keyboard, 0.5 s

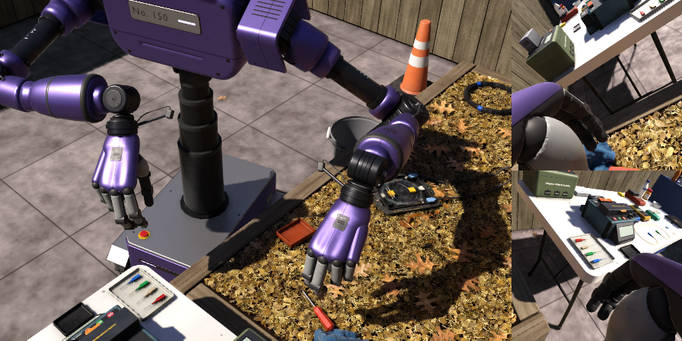R -338 1273 1364, 18 98 2, -22 6 -97, 62, tips 26 34 218, 41 121 220, 11 122 219, -17 70 116, -37 68 104. L 188 1342 1173, 0 100 1, 53 -1 85, 58, tips 27 -35 218, 41 -119 220, 11 -118 219, -17 -70 116, -37 -68 105. Camera 2066, 0 63 77, 100 0 0

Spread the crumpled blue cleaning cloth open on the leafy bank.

R> d58 f12 w9 i1 q6 l5 x14 thumb 0 7 -1 index 0 -2 -1 middle 0 -3 -1 ring 0 0 -2 little -1 0 -2 L> d34 f5 s46 e1 x18 thumb 0 -7 0 index 0 1 0 middle 0 3 0 ring 0 0 -1 little 0 -1 0
